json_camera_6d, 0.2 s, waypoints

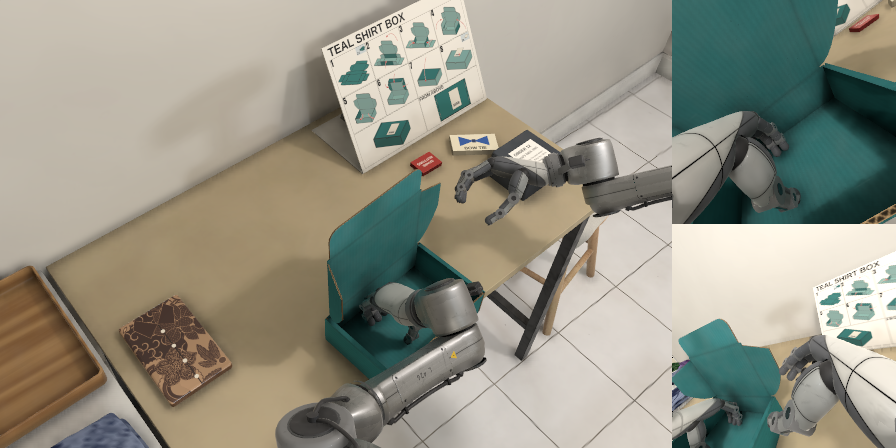R 269 -35 1318, -66 76 1, -70 -61 38, 56, tips 13 14 134, 25 87 136, 7 87 135, -11 87 131. L 113 192 1312, -1 64 77, 70 56 -45, 57, tips 13 -14 134, 25 -88 135, 7 -87 135, -11 -87 132. Base. Camera 1148, 1 -64 -77
{"right": {"position": [0.269, -0.035, 1.318], "rotation": [-0.296, -0.242, -0.924, -0.695, -0.609, 0.382], "gripper": 0.056, "thumb": [0.013, 0.014, 0.134], "index": [0.025, 0.087, 0.136], "middle": [0.007, 0.087, 0.135], "ring": [-0.011, 0.087, 0.131]}, "left": {"position": [0.113, 0.192, 1.312], "rotation": [0.719, -0.528, 0.452, 0.695, 0.556, -0.455], "gripper": 0.057, "thumb": [0.013, -0.014, 0.134], "index": [0.025, -0.088, 0.135], "middle": [0.007, -0.087, 0.135], "ring": [-0.011, -0.087, 0.132]}, "base": [0.000, 0.000, 0.000]}

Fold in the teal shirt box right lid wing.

{"right": {"position": [0.262, -0.038, 1.322], "rotation": [-0.296, -0.243, -0.924, -0.695, -0.609, 0.383], "gripper": 0.056, "thumb": [0.013, 0.015, 0.134], "index": [0.025, 0.087, 0.136], "middle": [0.006, 0.087, 0.135], "ring": [-0.011, 0.087, 0.131]}, "left": {"position": [0.113, 0.202, 1.322], "rotation": [0.716, -0.532, 0.452, 0.698, 0.552, -0.456], "gripper": 0.054, "thumb": [0.014, -0.021, 0.134], "index": [0.025, -0.089, 0.136], "middle": [0.007, -0.092, 0.137], "ring": [-0.011, -0.087, 0.132]}, "base": [0.000, 0.000, 0.000]}
